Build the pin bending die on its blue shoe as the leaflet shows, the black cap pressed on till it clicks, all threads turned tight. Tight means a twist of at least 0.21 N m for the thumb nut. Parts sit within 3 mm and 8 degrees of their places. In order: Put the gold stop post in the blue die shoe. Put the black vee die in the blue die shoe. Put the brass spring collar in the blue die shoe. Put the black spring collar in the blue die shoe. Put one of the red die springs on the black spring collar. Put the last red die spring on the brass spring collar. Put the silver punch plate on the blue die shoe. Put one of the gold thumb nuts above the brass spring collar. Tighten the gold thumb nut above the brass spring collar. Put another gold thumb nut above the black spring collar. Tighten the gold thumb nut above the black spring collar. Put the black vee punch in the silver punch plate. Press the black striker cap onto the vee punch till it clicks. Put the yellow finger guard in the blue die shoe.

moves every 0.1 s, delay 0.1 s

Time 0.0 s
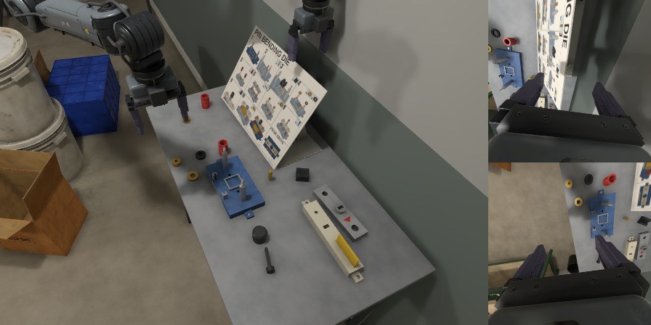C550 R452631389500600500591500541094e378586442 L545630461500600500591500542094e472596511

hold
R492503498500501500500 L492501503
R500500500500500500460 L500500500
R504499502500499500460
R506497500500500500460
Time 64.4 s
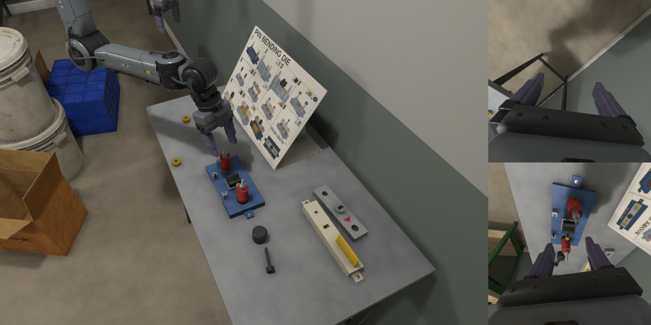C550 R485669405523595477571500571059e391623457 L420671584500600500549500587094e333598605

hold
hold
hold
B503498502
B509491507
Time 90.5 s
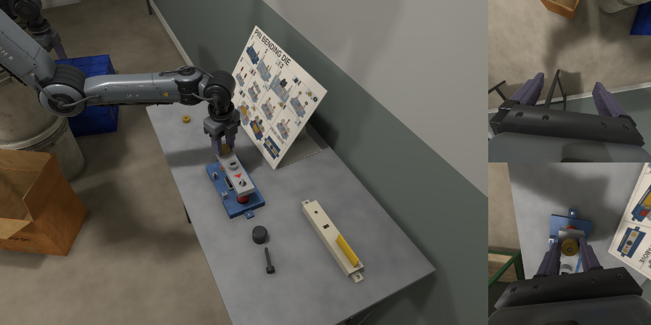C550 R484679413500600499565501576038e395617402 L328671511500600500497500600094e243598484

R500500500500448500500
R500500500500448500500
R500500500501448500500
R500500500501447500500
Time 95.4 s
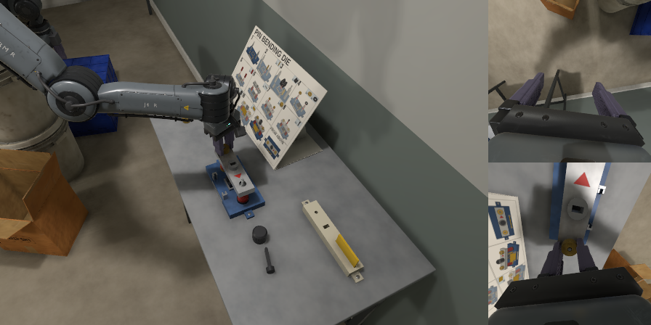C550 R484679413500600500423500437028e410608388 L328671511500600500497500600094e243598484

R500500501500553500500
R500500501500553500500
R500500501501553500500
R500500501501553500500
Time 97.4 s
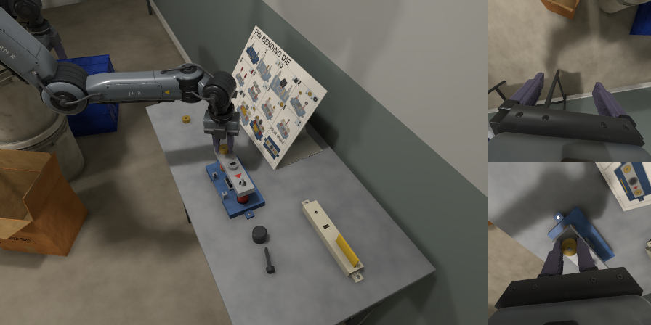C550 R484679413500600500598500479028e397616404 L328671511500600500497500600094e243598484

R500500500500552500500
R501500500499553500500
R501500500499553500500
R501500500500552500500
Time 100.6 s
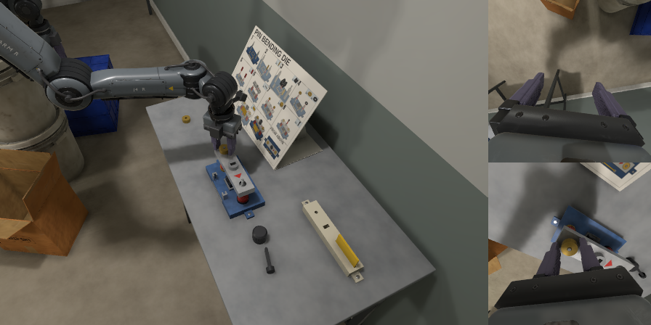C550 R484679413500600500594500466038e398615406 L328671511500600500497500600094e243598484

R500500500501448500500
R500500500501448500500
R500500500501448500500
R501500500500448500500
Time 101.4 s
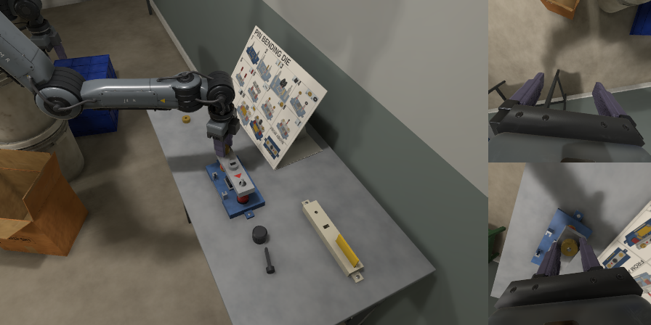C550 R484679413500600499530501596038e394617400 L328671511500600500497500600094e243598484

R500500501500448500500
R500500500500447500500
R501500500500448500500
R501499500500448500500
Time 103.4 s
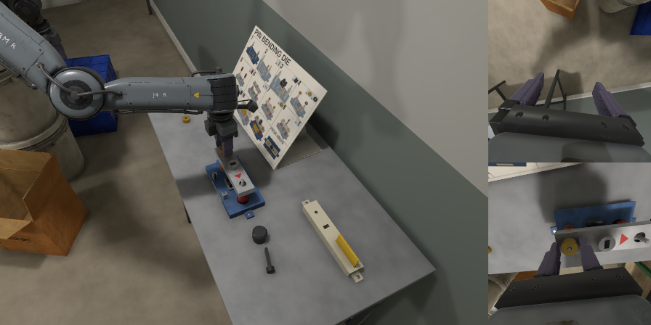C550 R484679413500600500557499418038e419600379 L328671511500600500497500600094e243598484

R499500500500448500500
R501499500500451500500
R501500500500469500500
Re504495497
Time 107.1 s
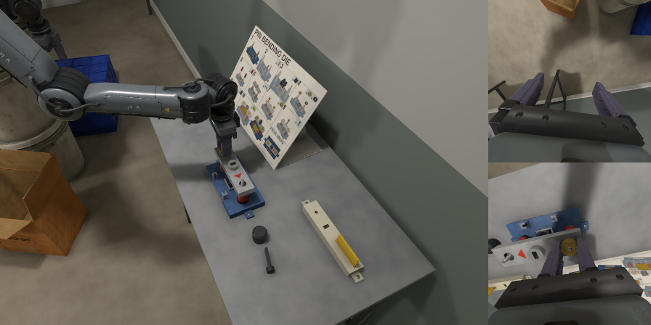C550 R484679413500600500471500596029e398616398 L328671511500600500497500600094e243598484

R501500500500553500500
R501500500500552500500
R501500500500552499500
R501500500500552499500
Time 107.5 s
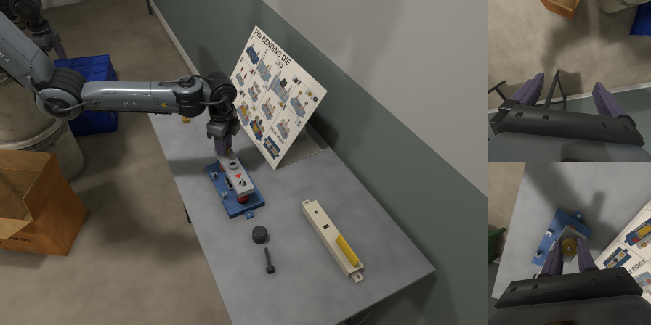C550 R484679413500600500549500587029e395617400 L328671511500600500497500600094e243598484

R500500500500552499500
R500500500500552500500
R500500500500552500500
R500500500500552500500
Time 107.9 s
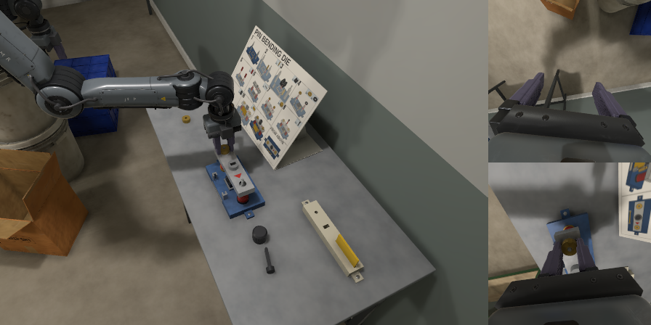C550 R484679413500600500597500525028e395617402 L328671511500600500497500600094e243598484

R500500500500552500500
R500500500500552500500
R500500500500551499500e505498507
R500500500500552499500
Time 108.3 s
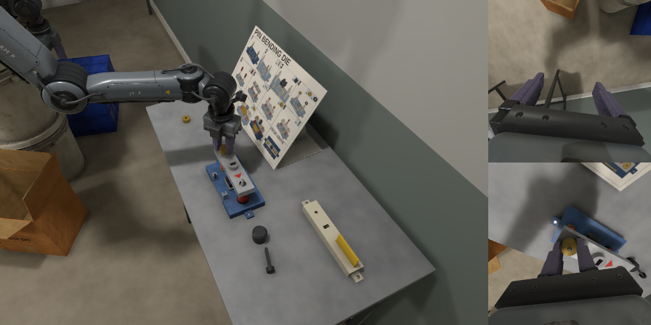C550 R484679413500600500585500448028e397616404 L328671511500600500497500600094e243598484

R500500500500552500500
R501500500500552500500e509493511
R501500500500552500500
R501500500500552500500
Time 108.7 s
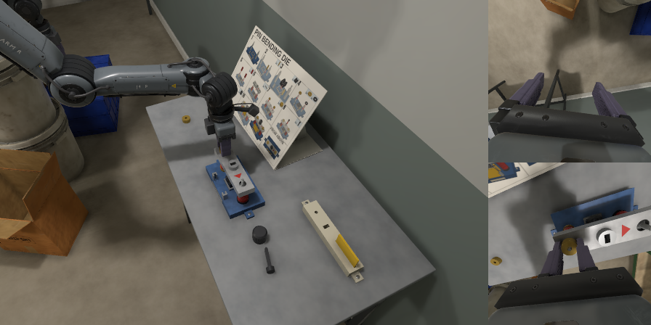C550 R484679413500600500522500402028e400614408 L328671511500600500497500600094e243598484

R501500500500552500500
R501500500500551500500e511489519
R500500500500552500500
R500500500500548500511
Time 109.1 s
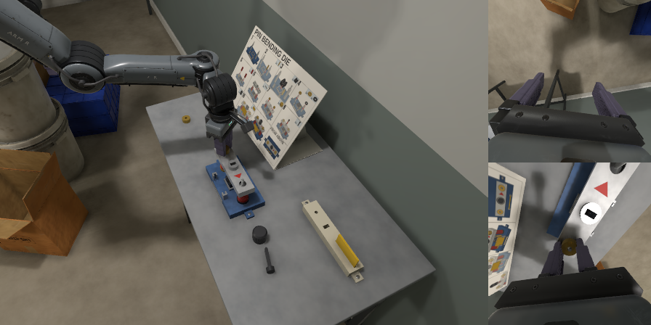C550 R484679413500600500446500416027e406609416 L328671511500600500497500600094e243598484

R500500500500530500500
hold
hold
hold
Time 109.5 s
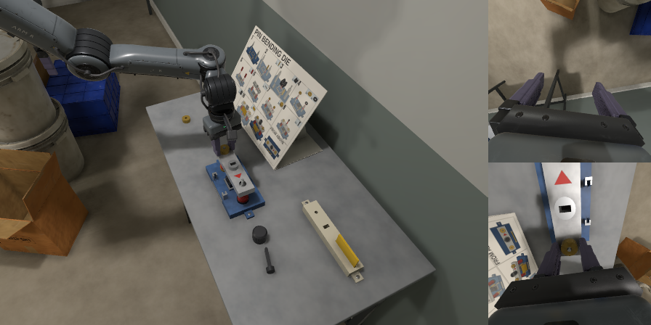C550 R484679413500600500413500450038e408605421 L328671511500600500497500600094e243598484

hold
hold
R500500500500478500500e494508490
R501500500500455500500
R499501499500447500500
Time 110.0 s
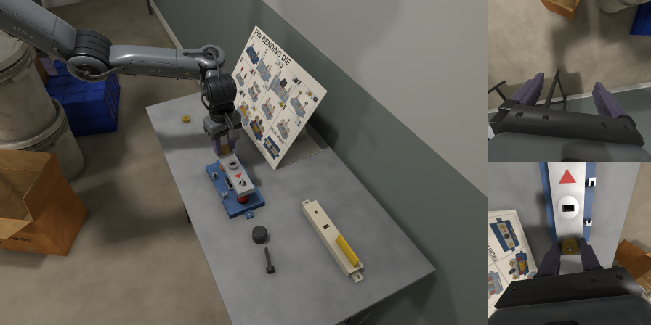C550 R484679413500600500421500438038e408607420 L328671511500600500497500600094e243598484

R500500500500447500500e487513481
R500500500500447500500
R499500500501447500500
R500500500501448500500
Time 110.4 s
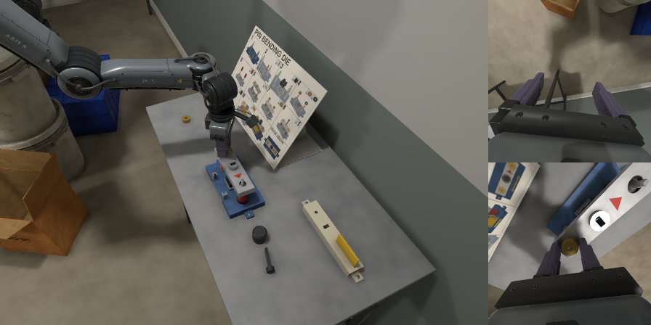C550 R484679413500600499490499400038e403612411 L328671511500600500497500600094e243598484

R500501500500448500500
R500500500500447500500
R500500500501448500500
R500500500501448500500
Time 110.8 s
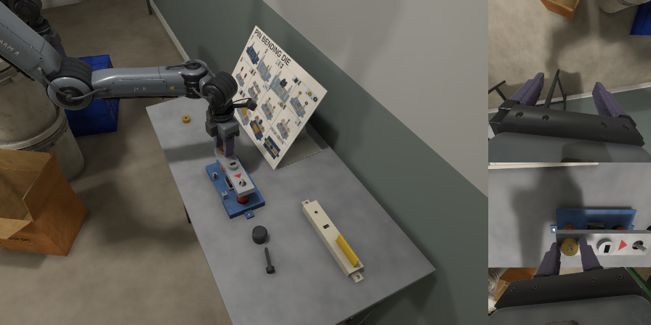C550 R484679413500600499566500425038e398615406 L328671511500600500497500600094e243598484

R500500500501448500500
R500500500501448500500
R500500500500447500500
R501500500500447499500
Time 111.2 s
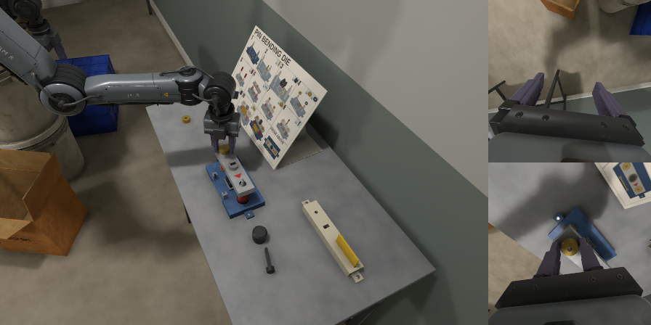C550 R484680413500600500600500495038e395617403 L328671511500600500497500600094e243598484

R500500499501448500500
R500500500500448500500
R501500500500448500500
R500500500500448500500
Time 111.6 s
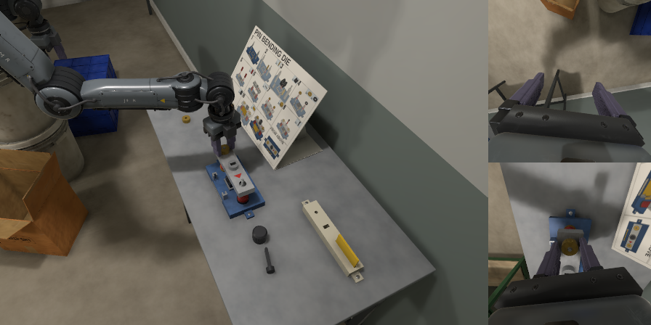C550 R484680413500600500572500569038e394617401 L328671511500600500497500600094e243598484

R500500500500448500500
R500500500500448501500e509496495
R500500501500447501500
R501499500501448500500
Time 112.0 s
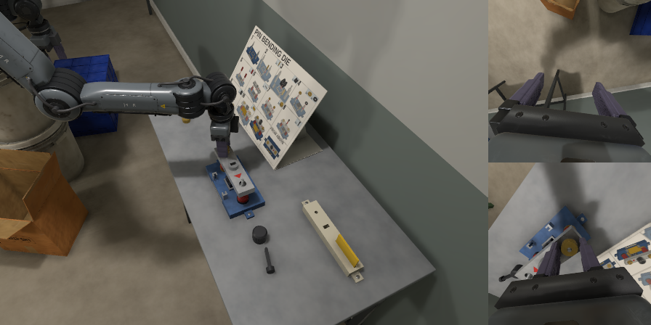C550 R484680413500600499500501600038e396616398 L327671511500600500497500600094e243598484

R499500500501448500500
R500500500500447500500
R501500500500447500500
R500500500500448501500
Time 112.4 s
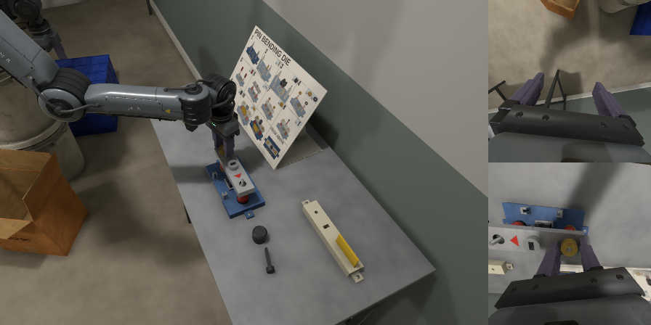C550 R484680413501600500427501569038e400614396 L328671511500600500497500600094e243598484

R500500500500448501500e519489487
R500499500500448500500
R500499499500448500500
R500500500500448500500
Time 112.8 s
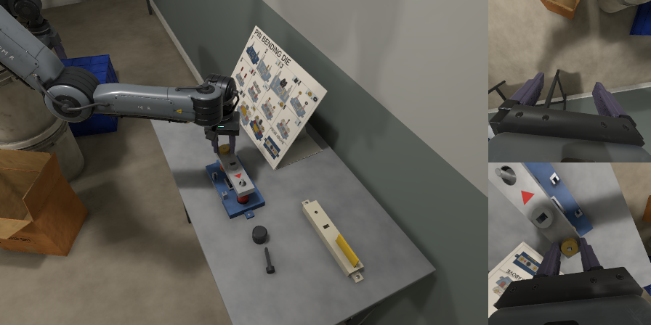C550 R484679413501600500400501495038e408610390 L328671511500600500497500600094e243598484

R500500500500448501500
R500500500500448501500
R501500500501448500500
R500500500501447500500e509491490
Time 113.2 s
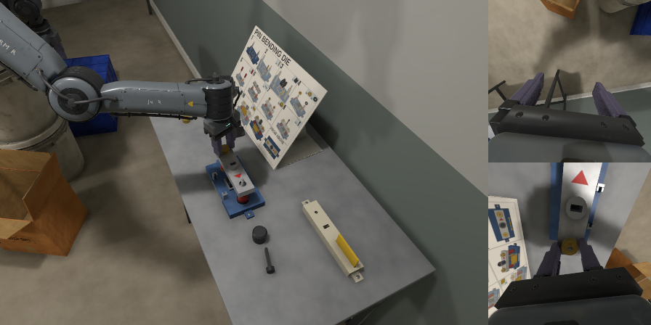C550 R484679413500600499434500425038e415604383 L328671511500600500497500600094e243598484

R500500500500447500500
R500500501500447500500
R500500500500448500500
R500499500500448500500
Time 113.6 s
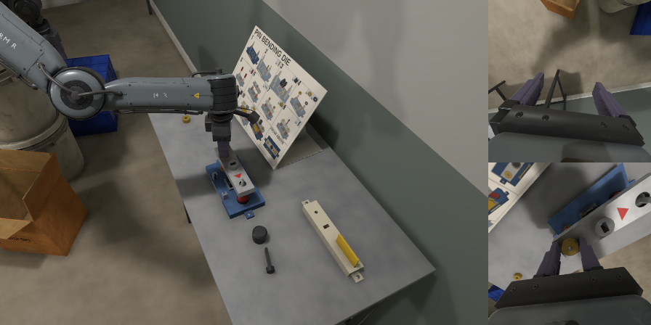C550 R484680413500600500510500400038e419600379 L328671511500600500497500600094e243598484

R500500500500447500500e506492494
R500500500500447500500
R500500500500447500500
R501499500500447500500
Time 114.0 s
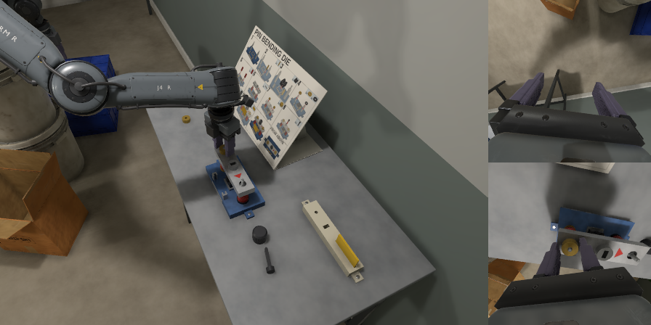C550 R484680413501600500578499438038e422596376 L328671511500600500497500600094e243598484

R501499500500451501500e511485494
R499500500500470501500
hold
hold
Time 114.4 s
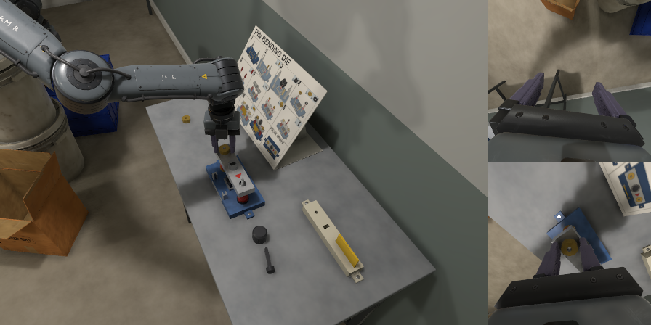C550 R484679413500600499600500500038e426591373 L328671511500600500497500600094e243598484

R500500500500500500477
hold
hold
hold
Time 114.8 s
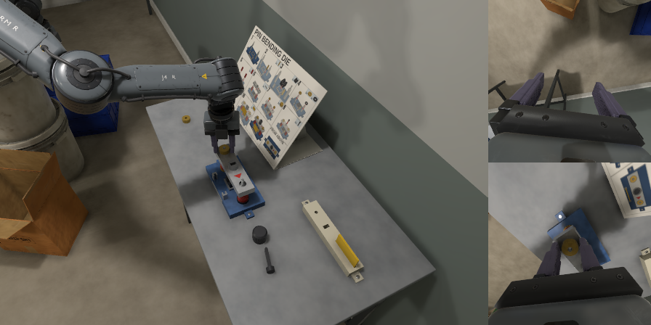C550 R484679413500600500600500501030e426591373 L328671511500600500497500600094e243598484

hold
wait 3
R500500500500523500500e502496499
R500500500500545500500
R500500500500553500500
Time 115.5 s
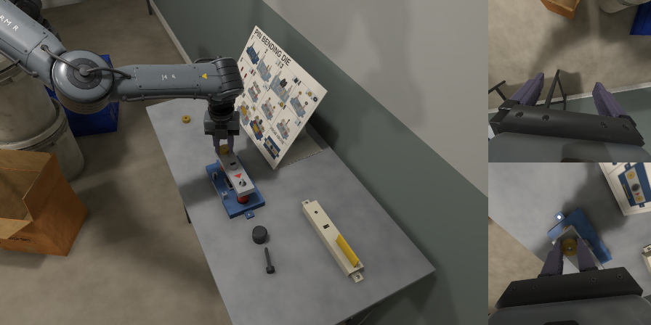C550 R484679413500600500599500487028e426590373 L328671511500600500497500600094e243598484

R500500500500554500500
R500500500500553500500
R499500500500553500500
R499500500500554500500e491512504
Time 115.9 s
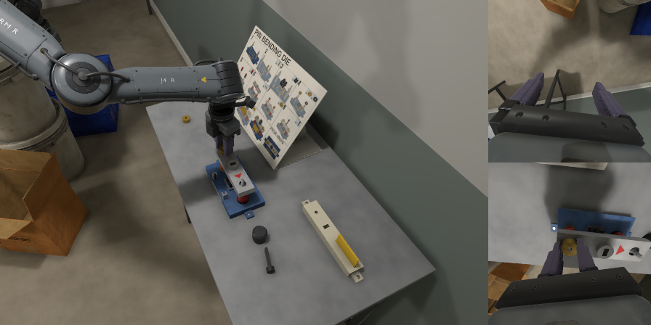C550 R484680413500600500559500419028e424593375 L328671511500600500497500600094e243598484

R499500500500553500500
R499500500500553500500
R499500501500554500500
R500500501500554500500e490511509
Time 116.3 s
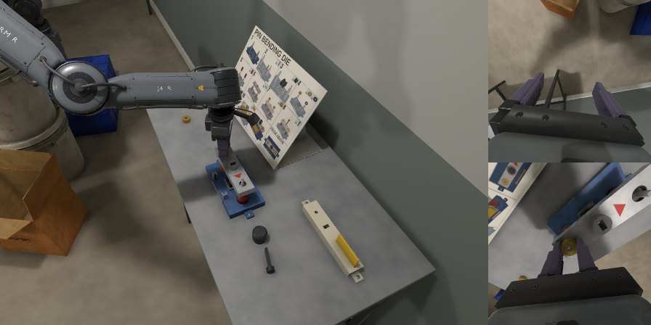C550 R484680413500600500481500402028e421597377 L328671511500600500497500600094e243598484

R500500501500553500500
R500500501501553500500e488513511
R500500501501554500500
R500500501500554500500
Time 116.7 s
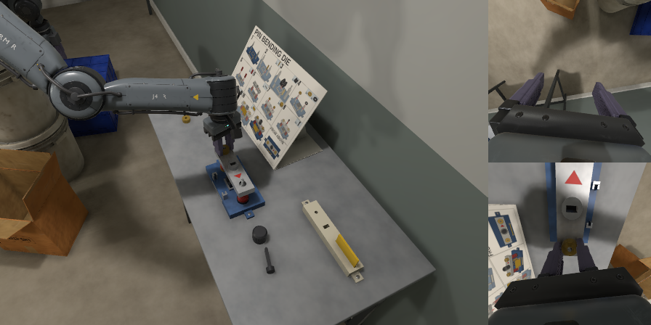C550 R484680413500600500415500447028e417602381 L328671511500600500497500600094e243598484

R500500501500553500500
R500500501500553500500e486513515
R500500501500554500500
R500500501500554500500
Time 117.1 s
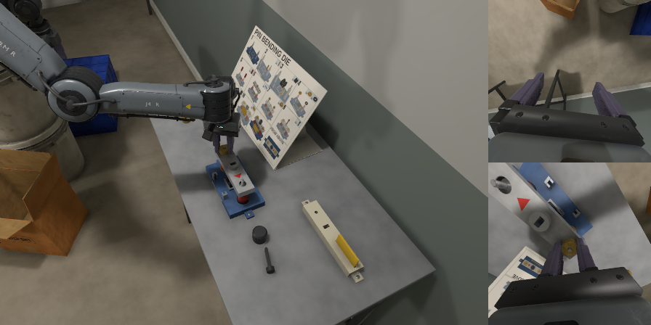C550 R484680413500600500403500525028e412607387 L328671511500600500497500600094e243598484

R501500501501553500500
R501500501501553499500
R501500501500554500500
R500500500500554500500
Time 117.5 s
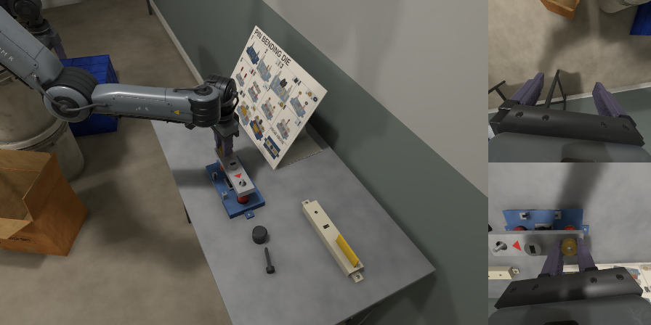C550 R484680413500600500452500588028e405612393 L328671511500600500497500600094e243598484

R500500501500553500500
R500500500500553500500
R500500500500554499500
R500500500500554499500
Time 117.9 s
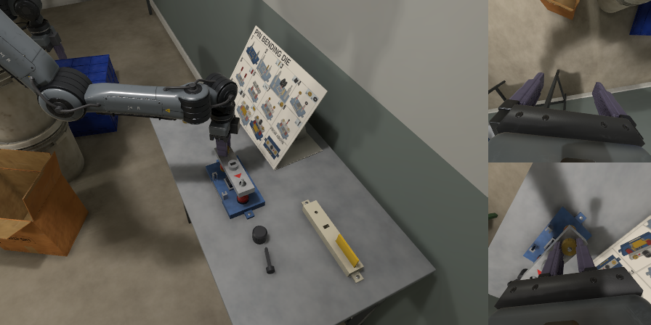C550 R484680413500600500531500595027e399615397 L328671511500600500497500600094e243598484

R500500500500555500500
R500500500500555500500
R501500500500551499500
R500500500500532500500
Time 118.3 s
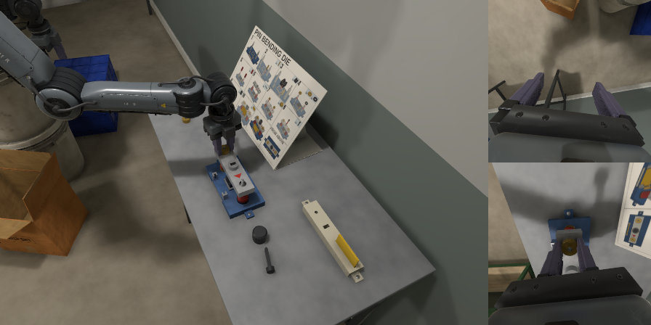C550 R484680413500600500590500543029e395617400 L328671511500600500497500600094e243598484

R500500500500511500500
hold
hold
R500500500499501500510
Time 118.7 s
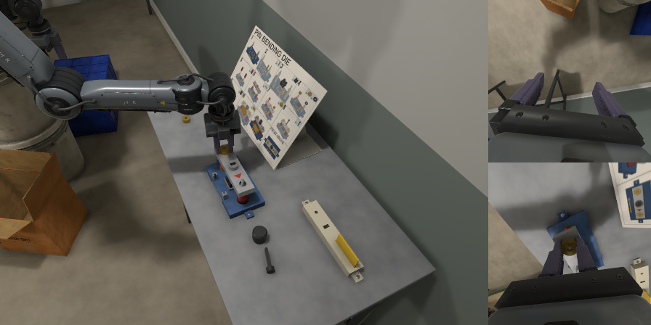C550 R484680413500600501599500516027e395617401 L328671511500600500497500600094e243598484

hold
hold
hold
hold
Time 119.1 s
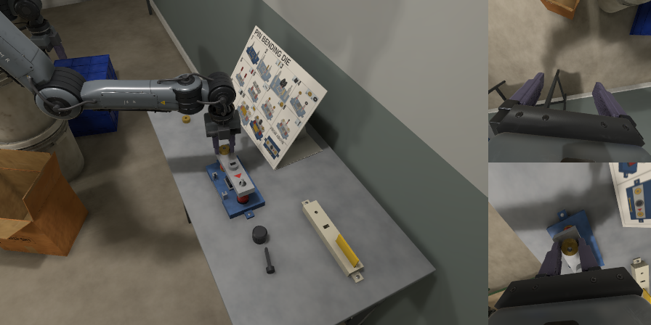C550 R484680413500600500599500516037e395617400 L328671511500600500497500600094e243598484

hold
R501500500500488499500
R500500500500466500500
R500500500500451500500
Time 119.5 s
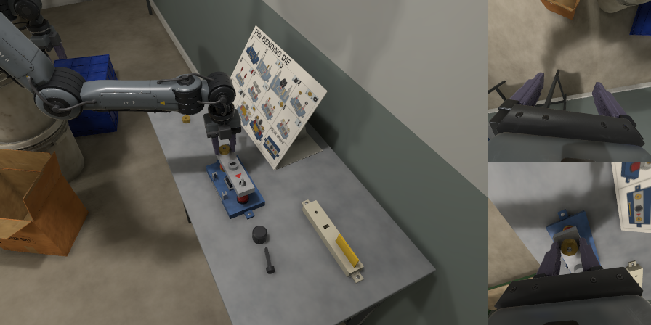C550 R484680413500600500595500530037e395617400 L328671511500600500497500600094e243598484

R500500500500447500500
R500500500500459500500
R500500500501481500500
hold
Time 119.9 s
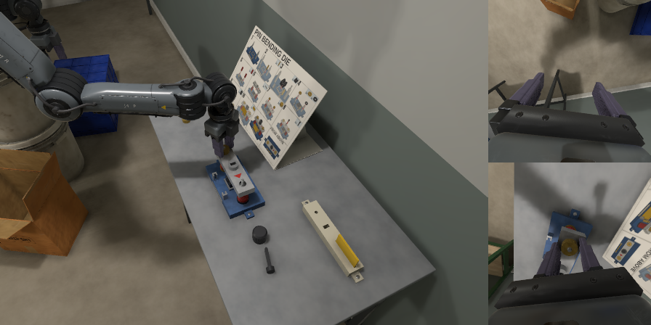C550 R484680413501600500557500582037e396617398 L328671511500600500497500600094e243598484

R500500500500500501500
R500500500
hold
R499493500 L502498501500502500500
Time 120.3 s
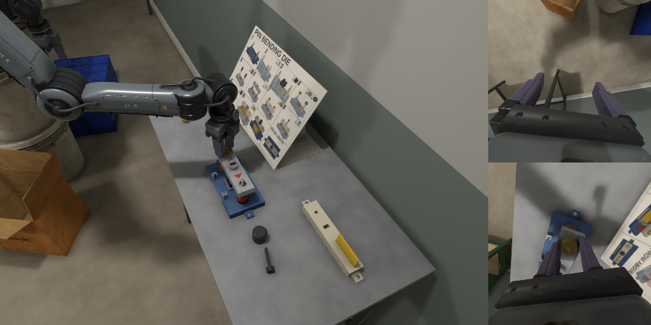C550 R484680413500600500556500583037e397616399 L328671511500600500497500600094e243598484

R499480500 L506493504500506500500
R497474505 L512489507500511500500
R491477516 L515486509500514500500
R483486528 L516484510500515500500
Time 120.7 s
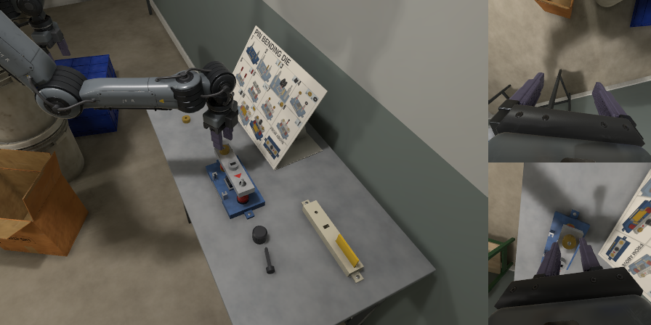C550 R483671415500600500556500583037e395617401 L331667513500600500509500600094e246600482

R476495538 L516483510500516500500
R472501543500501500516e482505512 L516484510500516500500
R471506545 L516484509500515500500
R472510544 L515486508500513500500
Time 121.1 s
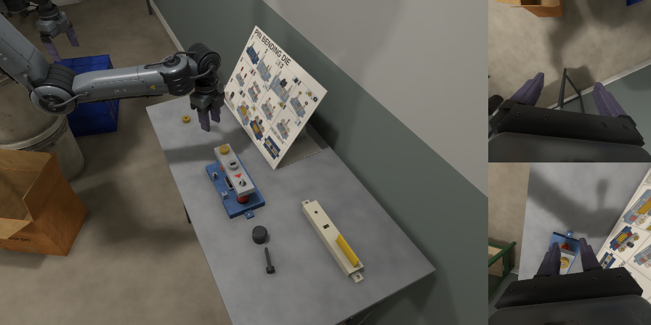C550 R472669432500600500557500582037e388619406 L338660517500600500532500595094e256606478

R472514544 L512489507500511500500
R472516543 L507494504500507500500
R472518542500501500500 L503497502
R473521541
